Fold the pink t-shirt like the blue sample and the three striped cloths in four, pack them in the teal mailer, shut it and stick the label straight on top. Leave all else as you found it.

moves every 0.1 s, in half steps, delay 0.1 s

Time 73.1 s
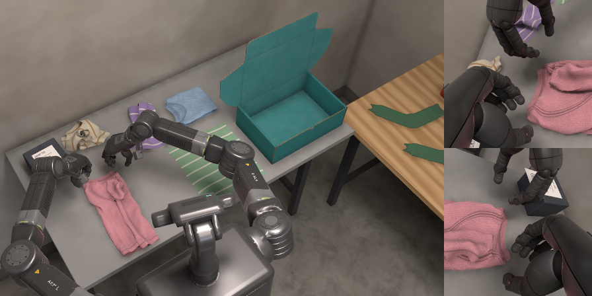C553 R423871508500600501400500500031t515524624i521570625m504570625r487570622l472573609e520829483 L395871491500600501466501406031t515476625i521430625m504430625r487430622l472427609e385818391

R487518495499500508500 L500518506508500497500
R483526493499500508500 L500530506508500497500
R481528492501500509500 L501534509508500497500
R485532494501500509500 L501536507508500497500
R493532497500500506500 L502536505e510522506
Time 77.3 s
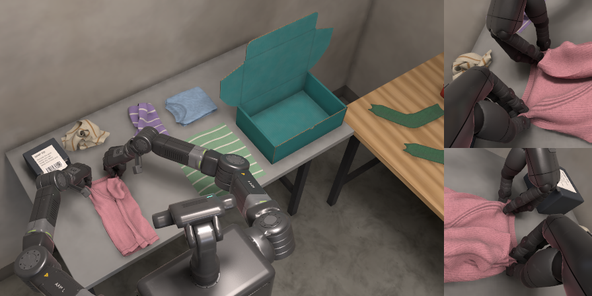C553 R418887507491600500400491500000t515537626i522550626m505550626r487547622l473549610e517838478 L395887494503600509466509406000t516464625i521449626m504450627r487453622l472451609e390829393

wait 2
Rt508550469
hold
R503504499 L502506496
R503500499502500501500 L502502494499500502500
R503490497504500502500 L502492494501500503500
R504476495505500504500 L503478493503500503500
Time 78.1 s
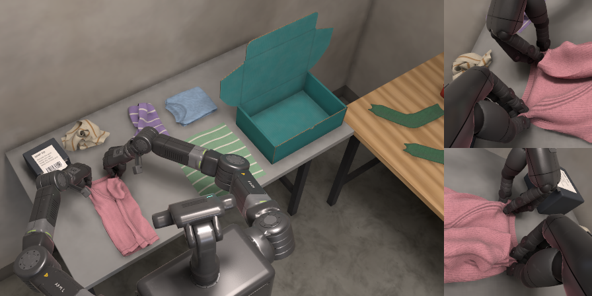C553 R418887507491600501400491500000t514538625i522550626m503550626r487547622l473549610e518838479 L395887494503600509466509406000t516464625i521449626m504450627r487453622l472451609e389828392

R505460493505500504500e519484512 L504462491507500505500
R507448492509500506500 L507448488509500506500
R510442487510500506500 L508442486510500506500
R511442483510500508500 L511440485510500506500e474470474
R511440483510500508500 L512440481510500506500e473466472
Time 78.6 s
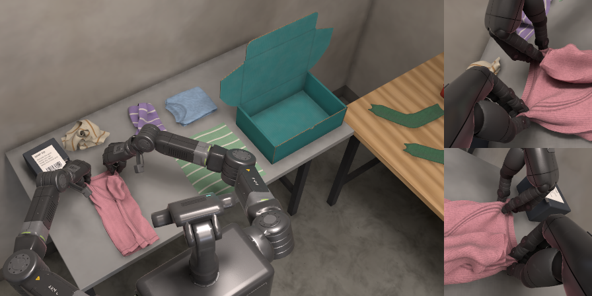C553 R419877505487599507401487499000t514538625i522550626m503550626r487547622l473549610e525835482 L396877492499599515465513407000t516464625i521449626m504450627r487453622l472451609e383823386

R512438481511500509500 L515438478511500509500
R516438476511500509500 L518438473511500509500
R518440471511500509500 L519440469511502509500
R522446468511500509500 L522446468512500507500
R523454466513500510500 L523454466514500508500
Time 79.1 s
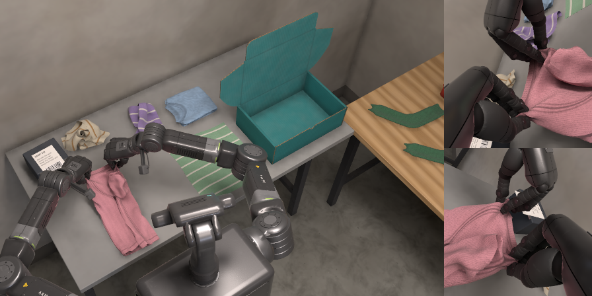C553 R422862500479596517402479498000t514538625i522550626m503550626r487547622l473549610e533832485 L399863487492597524464520409000t516464625i521448626m504450627r487453622l472451609e376816377

R525464465514500508500i495472484 L526464463513500510500
R526472463514500508500 L527472461513500510500
R527478459513500510500 L528476457513500510500
R531480456513498510500e538504498 L530482452513500510500
R533484451513498510500e538506498 L534484449513500510500
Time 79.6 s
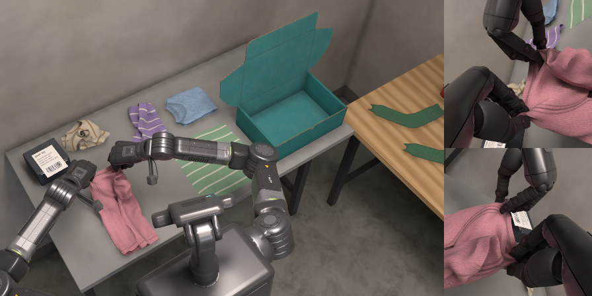C553 R429854490471591529404471494000t515538625i522551626m503550626r487547622l473549610e542833485 L406854477483591537462529412000t516463625i521448626m504450627r487453622l472451609e373816366

R536486450513500510500 L536486450513500510500
R532492455511500509500 L532492453511500509500
R527492461508500507500 L527492459510500506500
R520498473507500505500 L520496472507500505500
R512500481 L514498482
